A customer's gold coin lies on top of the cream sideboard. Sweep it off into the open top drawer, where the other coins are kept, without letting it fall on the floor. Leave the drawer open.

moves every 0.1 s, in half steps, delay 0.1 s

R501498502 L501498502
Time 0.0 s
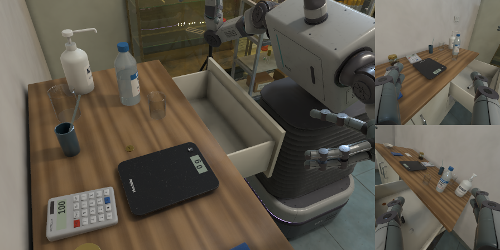C542 R511591507447534422417459538126t500425646i512574647m488574647e539653597 L561597353410523536538505592126t500575645i512426647m488426647e667656358

Lt500492504i500504502m500504502
Lt500462511i500514506m500514506
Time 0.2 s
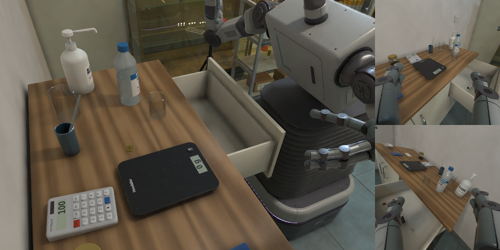C542 R511591507447534422417459538126t500425646i512574647m488574647e539653597 L561597353410523536538504592126t500574646i512427647m488427647e667656358

L502496500t500430507i500537510m500537510
Lt500409489i500557507m500557507
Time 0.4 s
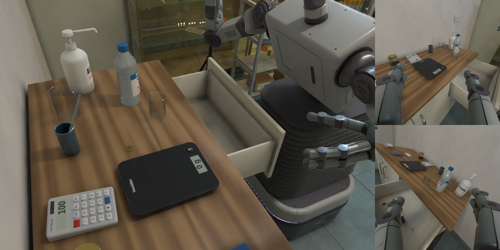C542 R511591507447534422417459538126t500425646i512574647m488574647e539653597 L561597353410523536538504592102t500553654i512434650m488434650e667656358

Lt500422476i500545504m500545504
R502498500 Li500526500m500526500
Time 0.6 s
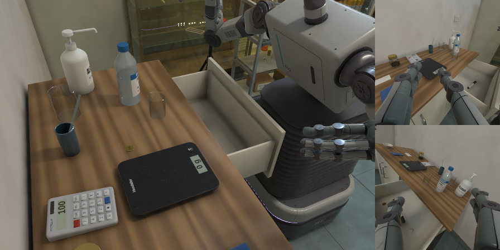C542 R511591507447534422417459538126t500425646i512574647m488574647e539653597 L562597353410523536538504592008t500494650i512469657m488469657e667656358

Lt500480487
Lt500486490
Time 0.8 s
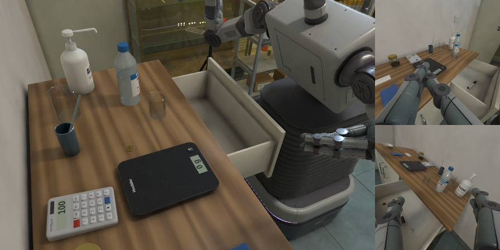C542 R511591507447534422417459538126t500425646i512574647m488574647e539653597 L562597353410523536538504592000t500477643i512475658m488475658e667656358

Lt500486490
L495504497t500487490i500509499m500509499
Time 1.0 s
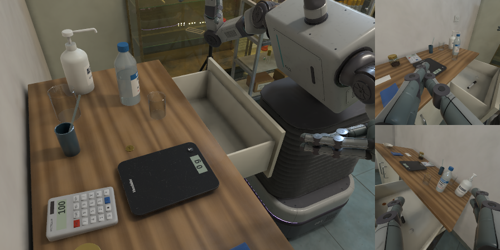C542 R511591507447534422417459538126t500425646i512574647m488574647e539653597 L561597353410523536538504592000t500478643i512475658m488475658e667656358

L480516487498500500500t500486489
L465532475496500499500
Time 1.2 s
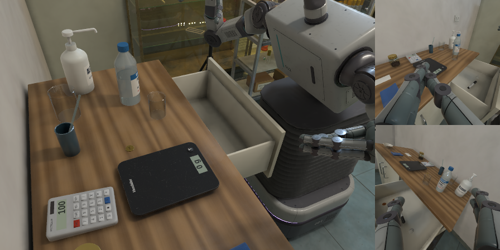C542 R511591507447534422417459538126t500425646i512574647m488574647e539653597 L560598352410523536538505592000t500478643i512475658m488475658e667656358

L451544465496502499500t500485488
L437552462492502498500t500485487
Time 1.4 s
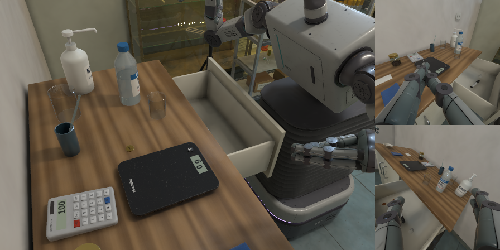C542 R511591507447534422417459538126t500425646i512574647m488574647e539653597 L556602349410524536539506592000t500478643i512475658m488475658e666656358

L428556464490502500500
L421558469488504499500i500508500m500508500
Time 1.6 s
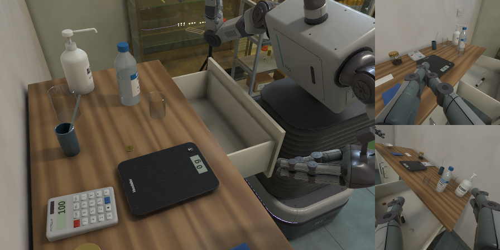C542 R511591507447534422417459538126t500425646i512574647m488574647e539653597 L549608345411526537540508591000t500478643i512475658m488475658e665655356

L413558475484504496500
L413550487483504496500i500507500m500507500
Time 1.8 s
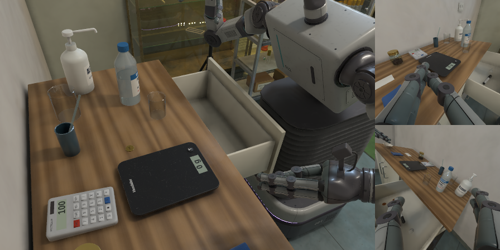C542 R511591507447534422417459538126t500425646i512574647m488574647e539653597 L537616341412529537542513590000t500478642i512474658m488474658e660651351

L407546500481504495500t500485487i500509499m500509499
L406538514479506495500t500486488i500511499m500511499
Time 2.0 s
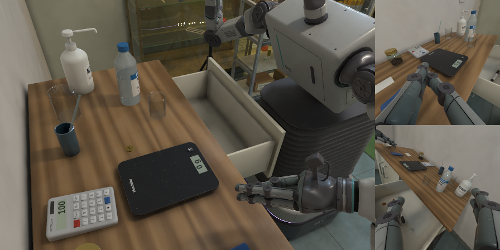C542 R511591507447534422417459538126t500425646i512574647m488574647e539653597 L530620340413532537544517588000t500478642i512474658m488474658e658649349

L407530527476506496500t500485486i500512499m500512499
L415522537474506496500t500485486i500512499m500512499
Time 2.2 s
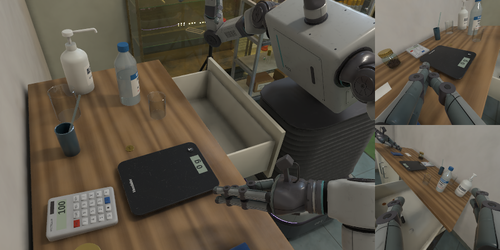C542 R511591507447534422417459539126t500425646i512574647m488574647e539653597 L517626343415539536548525584000t500480643i512476658m488476658e650640343

L420512549472508495500t500481483e416490482
L422504559471508493500t500484485e401506491
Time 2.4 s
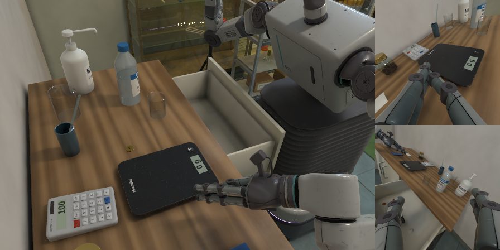C542 R511591507447534422417459538126t500425646i512574647m488574647e539653597 L510628346417543535550530582000t500481643i512477658m488477658e647639341

L419500571469510493500t500484485i500510499m500510499
L424496574467510492500t500484485
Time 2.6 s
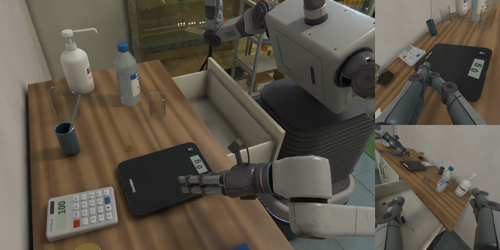C542 R511591507447534422417459538126t500425646i512574647m488574647e539653597 L502629352419549533553537576000t500480642i512477658m488477658e637639340

L430492578465512494500t500482483i500509499m500509499
L439490576465510494500t500482483i500509499m500509499
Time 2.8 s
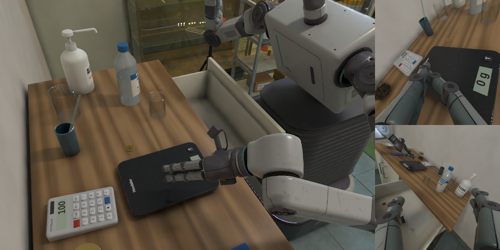C542 R511591507447534422417459539126t500425646i512574647m488574647e539653597 L493629360422555530558544568000t500481642i512477658m488477658e626639340

L443490573465510492500t500483484
L444490569465512492500
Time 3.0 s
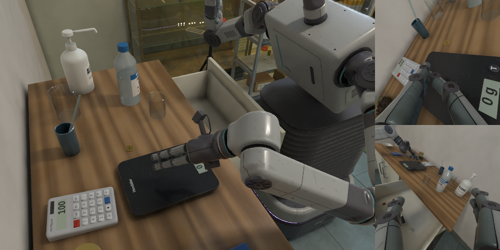C542 R511591507447534422417459539126t500425646i512574647m488574647e539653597 L485629370426562524563552557000t500481642i512477658m488477658e611636342

L447492565465512492500
L450494564465510492500t500483483i500508499m500508499
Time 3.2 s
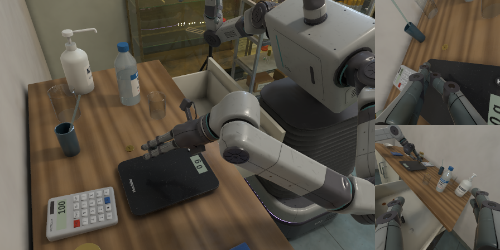C542 R511591507447534422417459539126t500425646i512574647m488574647e539653597 L480629375428566521566556550000t500481642i512477658m488477658e606635343

L451496560465510492500t500484484
L449500558465512492500t500484483i500508499m500508499
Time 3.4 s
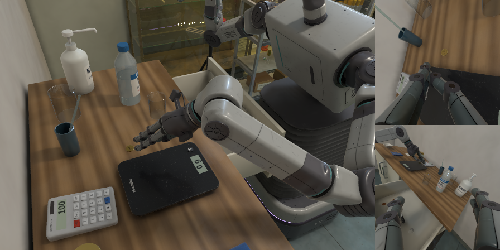C542 R511591507447534422417459539126t500425646i512574647m488574647e539653597 L475628381431571515570560540000t500482642i512478658m488478658e596632345

L449506551465512492500t500483482
L448512543466512494500t500483483
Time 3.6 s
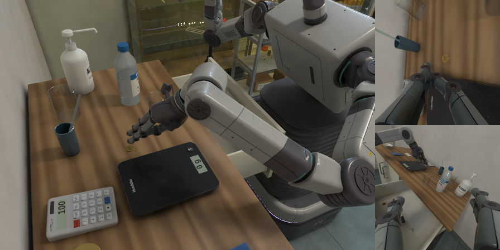C542 R511591507447534422417459539126t500425646i512574647m488574647e539653597 L469629387434575509573562529000t500483641i512479658m488479658e588628349

L454516530470510495500t500481482
L463518516475508494500t500481483
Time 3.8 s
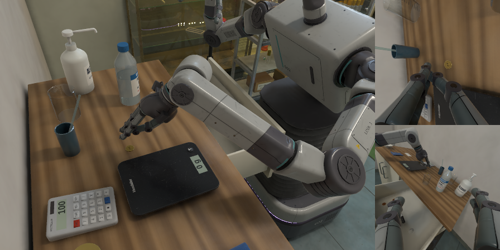C542 R511591508447534422417459539126t500425646i512574647m488574647e539653597 L463631391436577502576563518000t500483641i512479658m488479658e581625353

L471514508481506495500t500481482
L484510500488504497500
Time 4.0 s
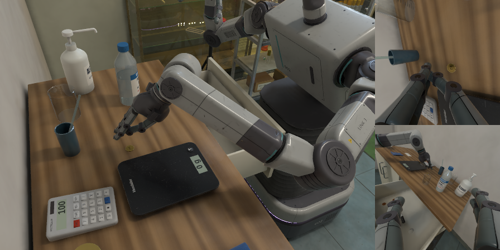C542 R511591508447534422417459539126t500425646i512574647m488574647e539653597 L459633392438579497578562510000t500484641i512479658m488479658e576623357

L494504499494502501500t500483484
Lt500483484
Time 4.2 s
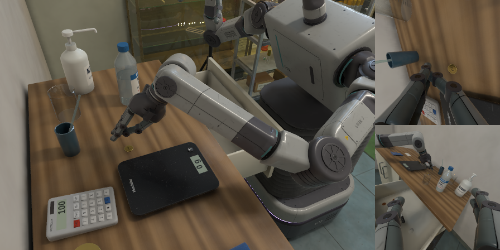C542 R511591508447534422417459539126t500425646i512574647m488574647e539653597 L458635392439579495579561507000t500483641i512479658m488479658e574622358

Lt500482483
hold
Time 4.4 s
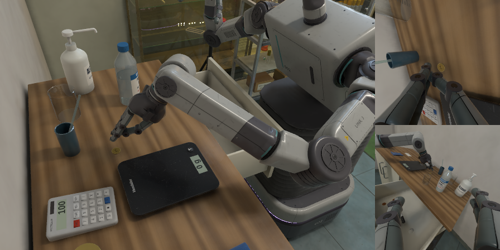C542 R511591508447534422417459539126t500425646i512574647m488574647e539653597 L458635392438579494578562506000t500483641i512480658m488480658e574622358

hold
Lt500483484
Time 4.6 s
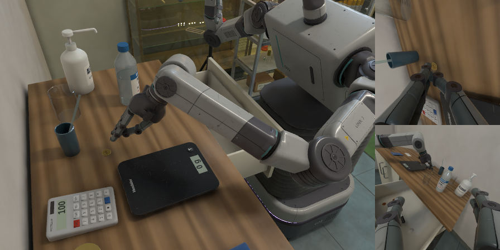C542 R511591508447534422417459539126t500425646i512574647m488574647e539653597 L457635392438579494578562506000t500484641i512480657m488480657e574622358

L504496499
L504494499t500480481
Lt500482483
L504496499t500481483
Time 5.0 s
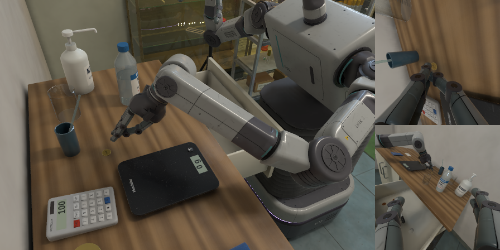C542 R511591508447534422417459539126t500425646i512574647m488574647e539653597 L458634392438579494578562507000t500484641i512480657m488480657e574622358

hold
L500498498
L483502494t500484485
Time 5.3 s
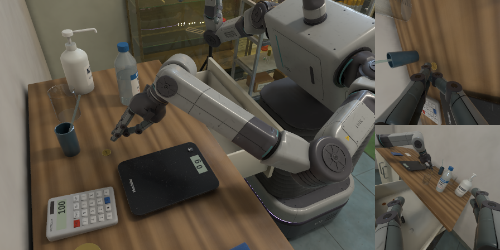C542 R511591508447534422417459539126t500425646i512574647m488574647e539653597 L458634392438579494578562507000t500483641i512480657m488480657e574622358

L459506490500500502500t500483484
L437518487501500504500t500483485
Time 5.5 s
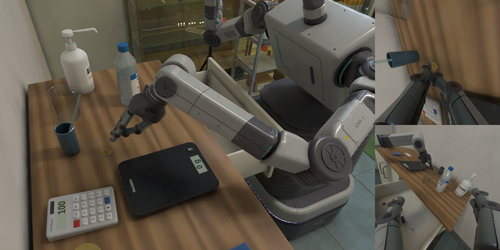C542 R511591508447534422417459539126t500425646i512574647m488574647e539653597 L456635392438579494578562507000t500484641i512480657m488480657e573621359

L428530485501500506500
L451536488
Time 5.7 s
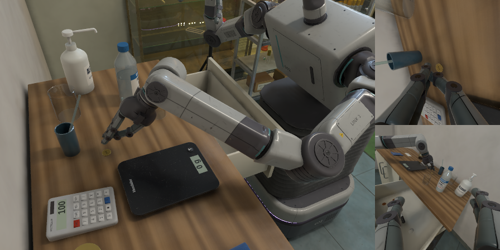C542 R511591508447534422417459539126t500425646i512574647m488574647e539653597 L450637390438578495578563507000t500484641i512480657m488480657e570621362

L489534495499502504500
L511530498e508528500
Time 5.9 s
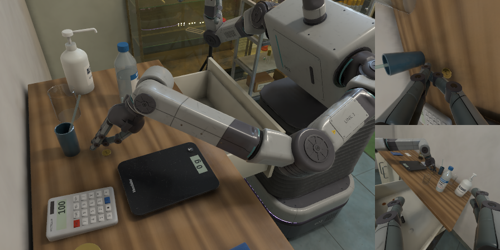C542 R510591508447534422417459539126t500425646i512574647m488574647e539653597 L443642389437577495577564507000t500484641i512480657m488480657e568623365

L518522500
L526512502t500482483
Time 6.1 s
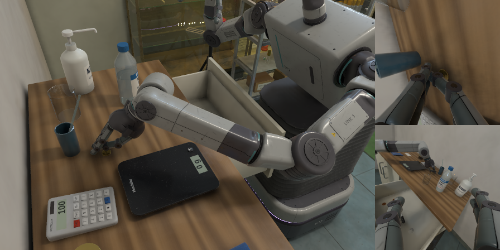C542 R511591507447534422417459538126t500425646i512574647m488574647e539653597 L444645389436577495576564506000t500483641i512480657m488480657e569624364

L538504503t500483484
R502496499 L550502506500496498500
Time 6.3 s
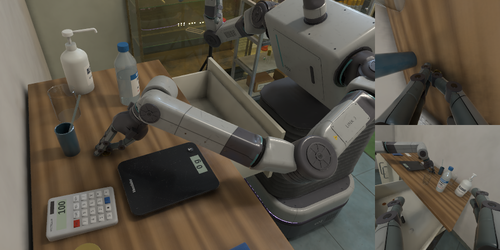C542 R511591508447534422417459539126t500425646i512574647m488574647e539653597 L446646389435576495576565506000t500483641i512479658m488479658e571626363

L559500510501492496500t500482484
L568500516501490496500t500483485
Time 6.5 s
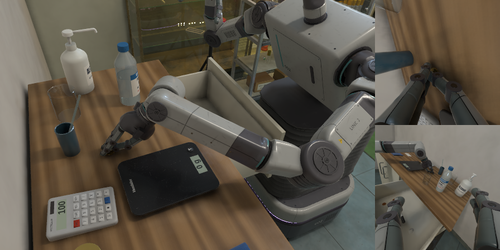C542 R511591508447534422417459539126t500425646i512574647m488574647e539653597 L451646390435576494576565507000t500483641i512479658m488479658e574627360

L577500521501490494500t500482484
L585500525501490494500t500483485
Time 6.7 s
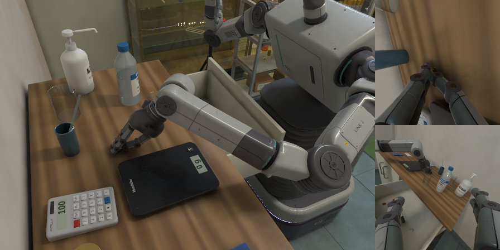C542 R511591508447534422417459538126t500425646i512574647m488574647e539653597 L458646392436577492576564509000t500483641i512479658m488479658e577628357

L586500527501488494500e527510482
L583500532501488494500t500482483e520510486
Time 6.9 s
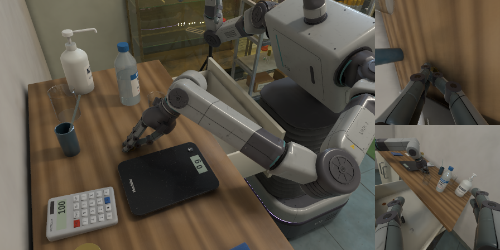C542 R511591507447534422417459538126t500425646i512574647m488574647e539653597 L466646394437577490576563512000t500483641i512479658m488479658e581628354

L582500536501488494500e515508489
L577500539501488496500t500485485e510506494
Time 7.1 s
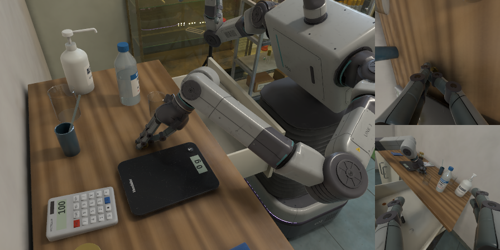C542 R511591507447534422417459538126t500425646i512574647m488574647e539653597 L477646398439578487577562517000t500482641i512479658m488479658e584629352

L576498543501488496500t500485485e504504499
L575498549501488496500t500481482
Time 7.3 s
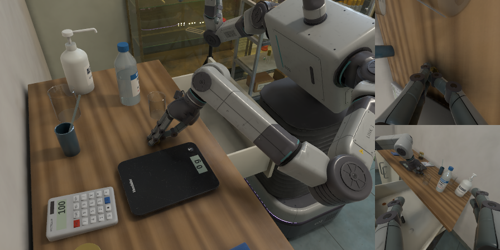C542 R511591507447534422417459538126t500425646i512574647m488574647e539653597 L483646401440579485576562519000t500482641i512478658m488478658e585629351

L572498550501488496500t500483485
L571498554501488496500
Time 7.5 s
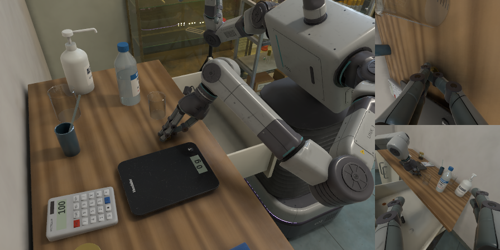C542 R511591507447534422417459538126t500425646i512574647m488574647e539653597 L490646406441579483576561523000t500483641i512479658m488479658e586630351

L567498553501488496500t500484485
L567498555501488496500e474476512
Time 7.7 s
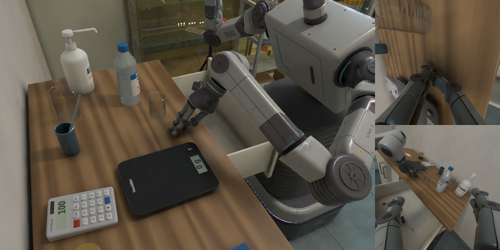C542 R511591507447534422417459538126t500425646i512574647m488574647e539653597 L500646413443580480575560527000t500483641i512479658m488479658e583629353

L567498555501486496500e473454510
L566498551501486496500e471446509
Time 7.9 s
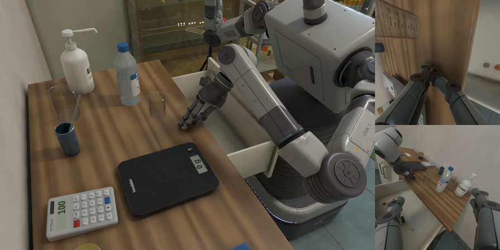C542 R511591507447534422417459538126t500425646i512574647m488574647e539653597 L505646418444580478574560530000t500483641i512479658m488479658e582628353

L563498544500488498500t500484484e472448512
L557500536500488498500t500484485e474448512
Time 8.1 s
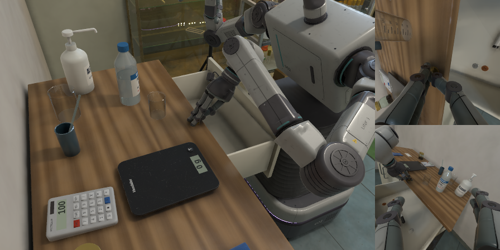C542 R511591508447534422417459539126t500425646i512574647m488574647e539653597 L512646424446580476573559534000t500483641i512479658m488479658e579621354

L554496533501488496500t500485485m500506499e476444515
L541484526t500485486i500506499e483446512
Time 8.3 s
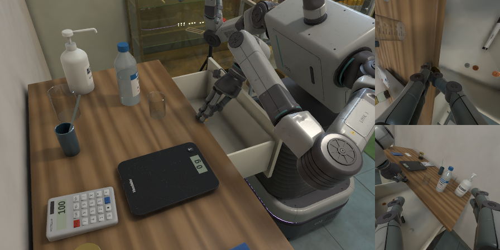C542 R511591508447534422417459539126t500425646i512574647m488574647e539653597 L518646428447580473572560537000t500483640i512479658m488479658e576616355

L526464521503498497500e489444510
L511440521506500491500e493426513
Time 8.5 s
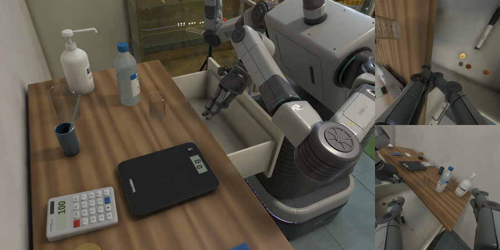C542 R511591508447534422417459539126t500425646i512574647m488574647e539653597 L522645431449581472571559539000t500484641i512480657m488480657e574610357

L502424527508500485500e493406519
L494416534511500482500e496400526
